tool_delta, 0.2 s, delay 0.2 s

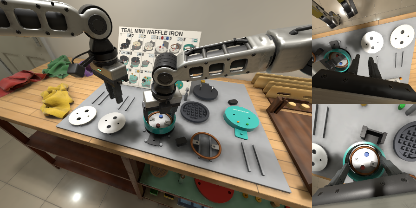R 14 340 316, -5 98 20, 97 0 24, 91. L -133 256 319, 0 100 0, -76 0 65, 26. Base. Head 1 42. Camera 407, 0 67 74, 100 0 0

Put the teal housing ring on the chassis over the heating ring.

R498500509500500500504 B500500500
